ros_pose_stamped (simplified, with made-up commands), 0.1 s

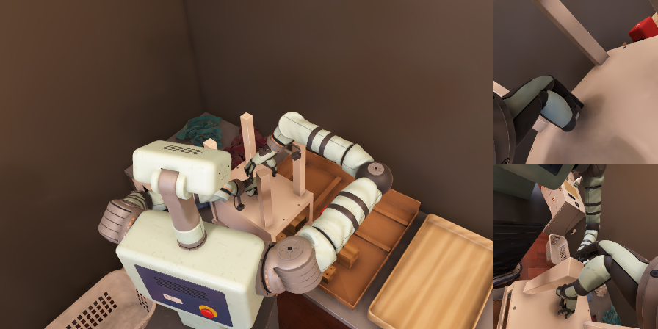R 378 -24 484, -1 0 -100, -47 88 1, 60, tips 13 3 104, 18 76 105, 3 76 105. L 511 48 243, 36 -22 -91, -78 46 -42, 0, tips 18 -37 68, 14 -43 105, 5 -37 62. Base. Camera -427 -367 1373, 65 32 -69, 36 -93 -9
right_pose: {position: {x: 0.3784, y: -0.0235, z: 0.4836}, orientation: {x: 0.240, y: -0.971, z: -0.003, w: 0.002}}
right_gripper: {position: 0.0598}
right_thumb: {thumb_x: 0.0133, thumb_y: 0.0034, thumb_z: 0.1045}
right_index: {index_x: 0.0177, index_y: 0.0756, index_z: 0.1053}
right_middle: {middle_x: 0.0032, middle_y: 0.0760, middle_z: 0.1050}
left_pose: {position: {x: 0.5114, y: 0.0477, z: 0.2429}, orientation: {x: -0.484, y: 0.848, z: -0.190, w: 0.105}}
left_gripper: {position: 0.0000}
left_thumb: {thumb_x: 0.0177, thumb_y: -0.0372, thumb_z: 0.0675}
left_index: {index_x: 0.0140, index_y: -0.0426, index_z: 0.1052}
left_middle: {middle_x: 0.0053, middle_y: -0.0368, middle_z: 0.0623}
base: {forward: 0.0000, left: 0.0000, turn_left: 0.000}

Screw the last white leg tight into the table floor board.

right_pose: {position: {x: 0.3795, y: -0.0234, z: 0.4741}, orientation: {x: 0.239, y: -0.971, z: -0.003, w: 0.001}}
right_gripper: {position: 0.0599}
right_thumb: {thumb_x: 0.0130, thumb_y: 0.0039, thumb_z: 0.1045}
right_middle: {middle_x: 0.0033, middle_y: 0.0762, middle_z: 0.1050}
left_pose: {position: {x: 0.5119, y: 0.0484, z: 0.2333}, orientation: {x: -0.485, y: 0.849, z: -0.184, w: 0.103}}
left_thumb: {thumb_x: 0.0178, thumb_y: -0.0373, thumb_z: 0.0671}
left_index: {index_x: 0.0141, index_y: -0.0431, index_z: 0.1041}
left_middle: {middle_x: 0.0044, middle_y: -0.0364, middle_z: 0.0623}
